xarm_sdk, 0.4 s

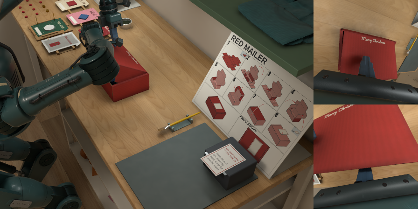R 441 -24 91, 16 17 -97, -4 -98 -17, 0. L 537 40 150, -2 -30 -95, -4 -95 30, 0. Base. Camera 16 -1075 965, 39 61 -68, 84 -54 0
right.set_servo_cartesian([441.1, -24.2, 91.3, -169.9, -8.6, -3.8])
right.set_gripper_position(0)
left.set_servo_cartesian([537.3, 39.7, 150.1, 162.3, 0.5, -2.4])
left.set_gripper_position(0)
base.move(0.0, 0.0, 0.0)

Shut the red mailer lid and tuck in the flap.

right.set_servo_cartesian([441.1, -24.1, 84.2, -170.1, -8.2, -3.8])
right.set_gripper_position(2)
left.set_servo_cartesian([520.9, 41.2, 128.2, 162.3, 0.8, -2.4])
